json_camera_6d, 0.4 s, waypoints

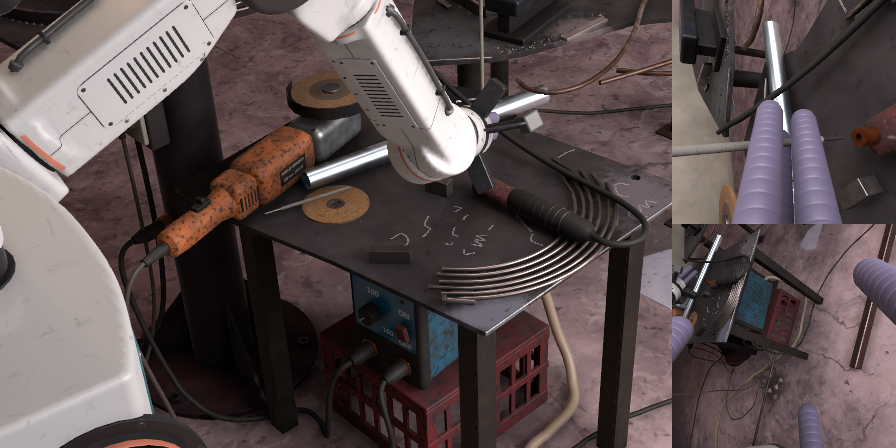R 483 141 853, 7 -16 99, 100 -2 -7, 116. L 205 -133 1520, 39 -16 91, 39 92 0, 9. Camera 1377, -8 -82 -57
{"right": {"position": [0.483, 0.141, 0.853], "rotation": [-0.034, -0.987, -0.154, 0.997, -0.023, -0.074], "gripper": 0.116}, "left": {"position": [0.205, -0.133, 1.520], "rotation": [0.837, -0.351, -0.420, 0.386, 0.922, 0.000], "gripper": 0.009}}

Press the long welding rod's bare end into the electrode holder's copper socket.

{"right": {"position": [0.483, 0.141, 0.853], "rotation": [-0.036, -0.988, -0.153, 0.997, -0.024, -0.075], "gripper": 0.116}, "left": {"position": [0.206, -0.118, 1.530], "rotation": [0.837, -0.350, -0.420, 0.386, 0.923, -0.001], "gripper": 0.000}}
